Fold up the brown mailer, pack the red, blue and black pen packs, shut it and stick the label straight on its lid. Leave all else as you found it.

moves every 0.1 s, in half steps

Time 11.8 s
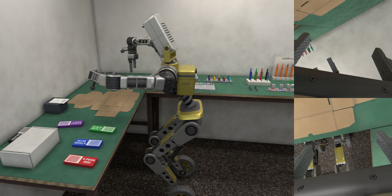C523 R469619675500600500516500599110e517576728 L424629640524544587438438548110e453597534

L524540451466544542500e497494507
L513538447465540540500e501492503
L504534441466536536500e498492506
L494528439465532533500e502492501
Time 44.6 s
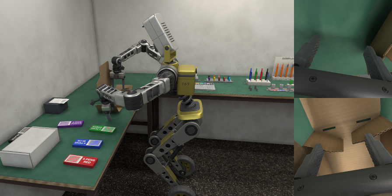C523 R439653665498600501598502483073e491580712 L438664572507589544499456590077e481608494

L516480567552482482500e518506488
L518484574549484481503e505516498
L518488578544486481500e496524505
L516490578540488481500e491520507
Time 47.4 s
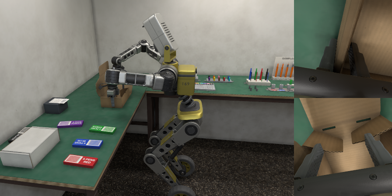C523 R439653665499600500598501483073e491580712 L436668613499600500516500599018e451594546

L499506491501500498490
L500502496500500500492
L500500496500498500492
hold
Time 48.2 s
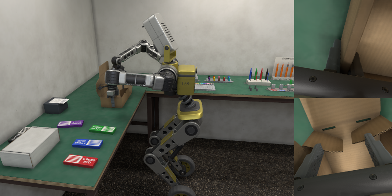C523 R439653665499600500599501483073e491580712 L436668612500600500516500599010e451594544

L499498502
hold
L499498502500500500496
hold
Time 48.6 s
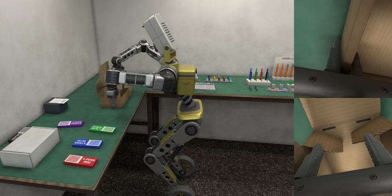C523 R439653665499600501599501483073e491580712 L436668612500600500516500599009e451594544

hold
hold
L499500502501500498510
L499500502501500498506
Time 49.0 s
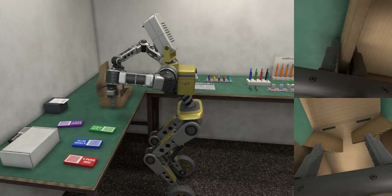C523 R439653665499600500599501483073e491580712 L436668612500600500516500599019e451594545

hold
hold
L496500500501500507500
L487496501502500522500
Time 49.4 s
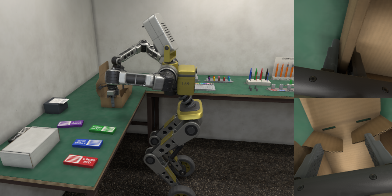C523 R439653665499600500599501483073e491580712 L435668613496600501516500599015e451594544

L480494503504500534500e506472496
L480492503505500536500
L482492501505500536500
L482492501505500536500
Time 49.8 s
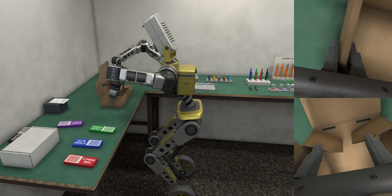C523 R439653665499600500598501483073e491580712 L432666613469595505516500599015e452588543

L481492503505500536500
L481496503505500536500
L484502502503500529500
L491512501
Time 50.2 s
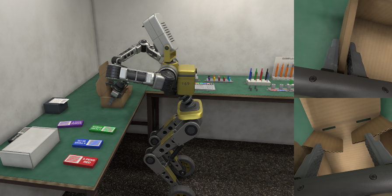C523 R439653665499600500598501483073e491580712 L428665614448585508516500599015e452587544

L496518499501500503500
L498516499500500500500
L499516497498500499492
hold
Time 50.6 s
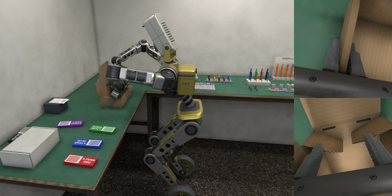C523 R439653665498600500598502483073e491580712 L428666613448585508515501599010e452588545

hold
L500514504502502501496
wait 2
L500516504
L500520504
L500526504
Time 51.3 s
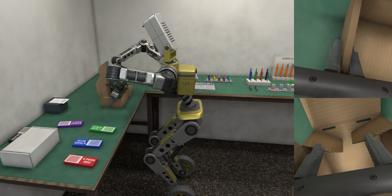C523 R439653665498600500598502483073e491580712 L428666613448585508516500599009e452588544

L500534504
L500540504
L500546504
L500548504500500500509
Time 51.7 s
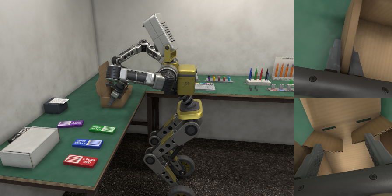C523 R439653665498600501598502483073e490580712 L428666613447584509516500599009e452588544

L500548504
hold
R506518500
hold
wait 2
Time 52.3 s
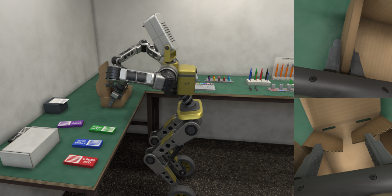C523 R439653665498600500598502483073e490580712 L428667613449586508515500599010e452589544

R506498500 L497524501499500502490
R509480506500494496503 L497512501500500500500
R516462536498468499500 L497510501
R523456572500438500500e555494550
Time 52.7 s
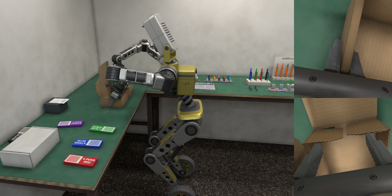C523 R441649668500600500600500493076e494579715 L429668613450586508516500599009e452589544

R525472588500426500500e558504553
R520490585501422498500e554516549
R517500587501422498500e549524543
R516502588501422498500e549524539
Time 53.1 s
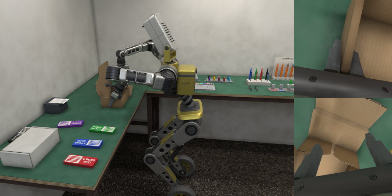C523 R446645687500600500588500548076e507582726 L429668613450586508516500599009e452589544

R516506595500422500500
R514508600500422500500
R514512605503422499500
R513520602502426501500
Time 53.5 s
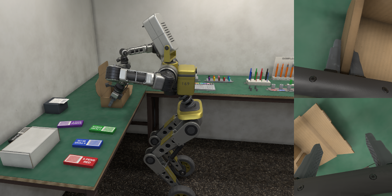C523 R450646709500600500546500589076e518589733 L429668613450586508516500599009e452589544

R510552577500442500500
R506582545501462498500e512526509
R501582518503480499500e499514502
R499566502
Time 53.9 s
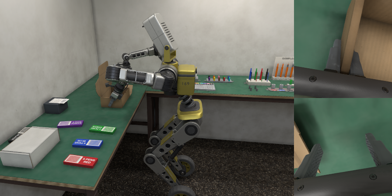C523 R452660720500600500517500599076e522594736 L429668613450586508516500599009e452589544

R498548495
R497534490498500499500
R495520474495500502500
R494506461486502503500
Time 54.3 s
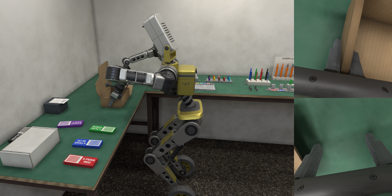C523 R452668718500600499516501599076e520596735 L429668613450586508516500599009e452589544

R499490459460512503500
R504478463436522504500
R504476458432524503500
R501478444438520499503
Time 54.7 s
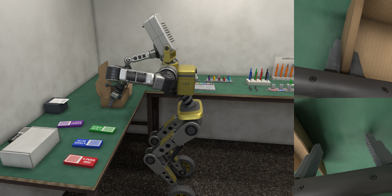C523 R452664709494592461528539588076e526600737 L429668613450586508516500599009e452589544

R498482430443518497500
R496486423448516496500
R495488421453514494500e498510499
R495490421457512494500e492508499
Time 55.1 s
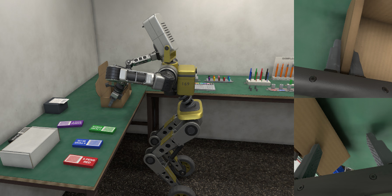C523 R451661693488570430539569562079e527604738 L429668613450586508516500599009e452589544

R494490424464508494500e488510497
R493490431474506496500e486510497
R492486439484504498500e486504497
R494484446494500498495
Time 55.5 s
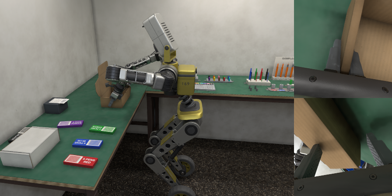C523 R449658678485554417543579544079e524605737 L428668613450586508516500599009e452589544

R492484456508496501500
R489484463520494504493
R488488470531492504500
R491490473539490505495
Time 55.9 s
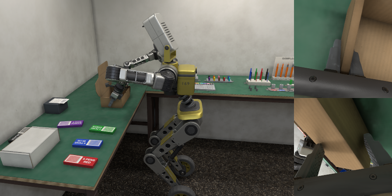C523 R447654669488564424540573555070e519601736 L428668613450586508516500599009e452589544

R492496477545488505500e461454480
R489500478545486505493e453448473
R490506483543486504500e451450467
R492510488544486503495e452452464
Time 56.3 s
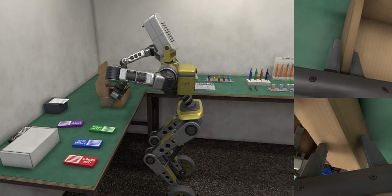C523 R445654664492585449531551580059e509591730 L428668613450586508515500599009e452589544

R494514493545486501500e449454456
R495518496546484499496e448456451
R496522500544484498500e450462448
R495528502540484497497e452470447
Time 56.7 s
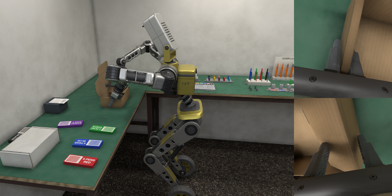C523 R444657663496598480521521596050e498582720 L428668613450586508515500599009e452589544

R497532503535490494500e455484450
R498536506527496496494e464500462
R500540511516498498500e479512483
R501540513505500498490e491520501
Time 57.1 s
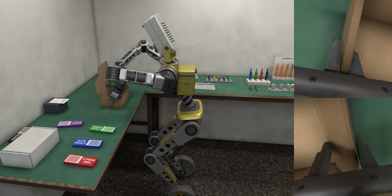C523 R444664665500600500516500599042e490581712 L428668613450586508515500599009e452589544

R502528512500500500500e497520507
R502520512500500500489e502518512
R502512512e501512507
R501506507500500500490e502506505
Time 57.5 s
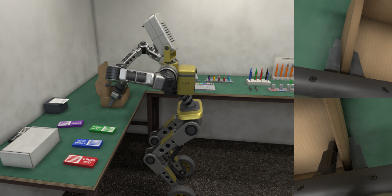C523 R444668666500600500516500599022e490584714 L428668614450586508516499599009e452589544

R501504509501500498484
R500500504
R500500500500500500500
R500498500
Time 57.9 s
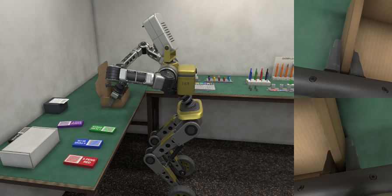C523 R445668668500600500517500599009e491584715 L428668614450586508516500599009e452589544

R500498500500500500497
R498498499500500500497
R498500499500498500497
R498500499500498500497
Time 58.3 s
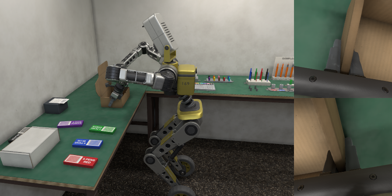C523 R445668668500600501516499599009e491584715 L428668614450586508516499599009e452589544

hold
R500500500498500499506
hold
hold
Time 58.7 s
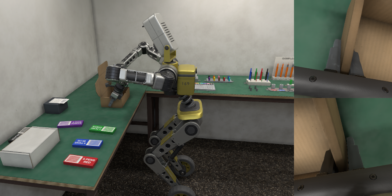C523 R445668668500600500516500599015e491584715 L428668614450586508516499599009e452589544

R500500500500500500500
R497500501501500503500
R492498503502500516500e511502511
R487494506505502530500e521506523
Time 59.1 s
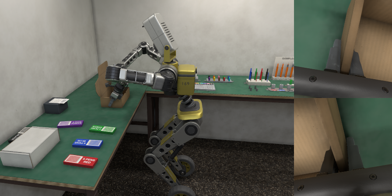C523 R444668668495600501516500599015e492584716 L428668614450586508515499599009e452589544

R483492504506502535500
R481492503506500535500
R481492505507500537500e514506514
R481492505507500537500e512520518
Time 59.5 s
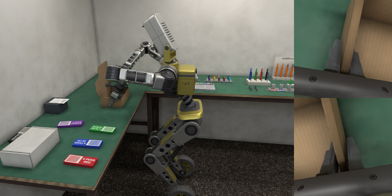C523 R441666668469595506517500599015e496585719 L428668614450586508515499599009e452589544

R481494505505500536500
R483498506506502535500
R488508504504502521500
R494518504501500507500
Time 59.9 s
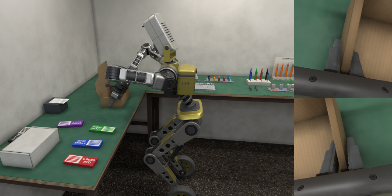C523 R438665669448585509517500598015e497588722 L428668613450586508515500599009e452589544

R499518504
R500516504503500499491
hold
hold
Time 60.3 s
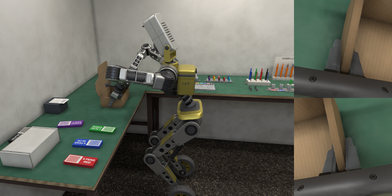C523 R437666669448585509517500599009e497589722 L428668613450586508515500599009e452589544

hold
R499516502500502500500
R499520502500502500497
R499526502
R499534502
R499542502
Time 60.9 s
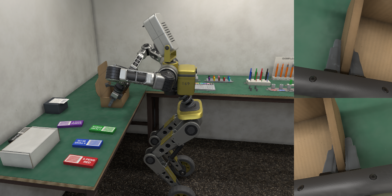C523 R437666669448585509516500599009e497589722 L428668613450586508515500599009e452589545

R499546502500502500509
R499548502
hold
hold
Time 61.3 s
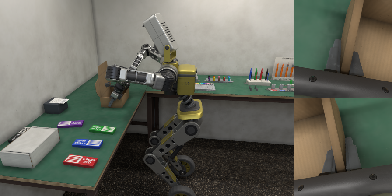C523 R438667669449586508517501598010e496590722 L428668613450586508515500599009e452589545

hold
hold
hold
hold
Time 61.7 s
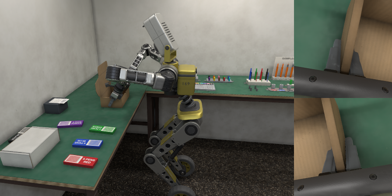C523 R438667669449586508517501598010e496590722 L428668613450586508515500599009e452589545

hold
hold
R497524501501500503490 L497506501499502502531
R496510500 L497494501500500500540
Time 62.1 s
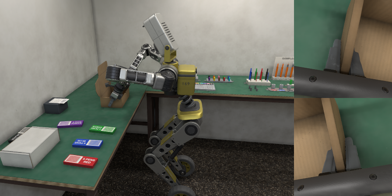C523 R438668669450586508517500599010e496590722 L428667614450586508515500599024e452589545

R496508500499500502500 L497450501500500500540
L498402499500500500525e522440483
L506380496500494494500e528430483
L512384492500486483500
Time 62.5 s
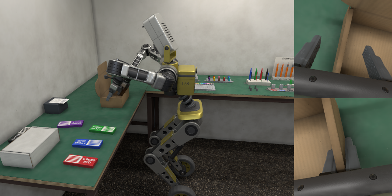C523 R437667669450586508517501599009e497590722 L429650613452587507513499599074e456578541

L526406484503470465500
R497502501 L539428477506458447500
R496476500501500503500 L548448461506450442500
R491446494501498503500e510468497 L551464443506448447500
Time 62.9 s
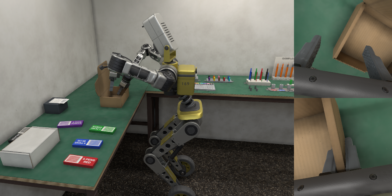C523 R437666669449586508517501599009e497589722 L436632607483599500483497599074e459573537

R483444474 L547482415505450465500
R469460453 L539500391502454484500
R459480441 L535512380500458494500e556514393
R456494437 L535514380499460497500
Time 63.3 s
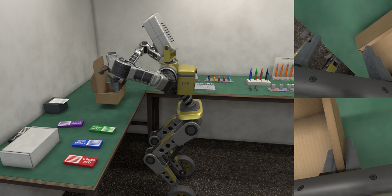C523 R431656660449586508516500599009e491583715 L445631586500600501450499587074e467576517

R456500437 L535514380498460499500
R456500437499502502500 L533516380498460499500
R456502437 L533516380498460499500
R455506439 L533514380498460499500
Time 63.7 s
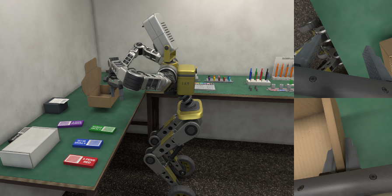C523 R421657647449586509518500598009e481584701 L452633560500600501427499568074e484586495

R461522448 L533514380498460499500
R470538458 L531514383498462499500
R483544478 L525512405498470499500
R496538494e492516488 L519510432498478499500
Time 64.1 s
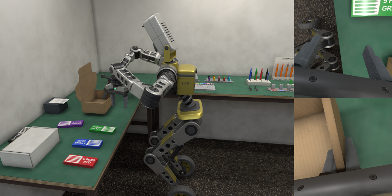C523 R414663638449586509517500598009e474589691 L458636536500600501411500546074e504601484

R500528500 L510506463497488501500
R502518501
hold
R501506503500500500521
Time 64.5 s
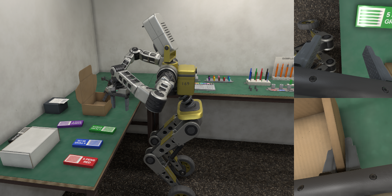C523 R414667638449586508517501598009e474591691 L459636531500600500409499542074e507605482

hold
hold
hold
R502498501
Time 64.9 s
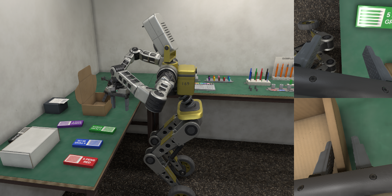C523 R414667638450586508517501598030e474591691 L459636531500600500409500542074e507605482

R499454502
R501404503500502500500
R516384515498510499500
R534396533493520495540
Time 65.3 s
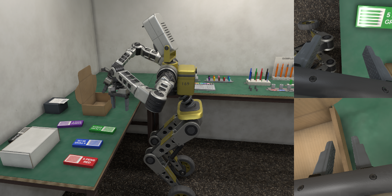C523 R416647640450586510522502597030e478582694 L459636531500600500409500542074e507605483

R561434559487536488540
R582468580485550483539e551474568
R593488591482556480500e558484575
R595492592482558480500
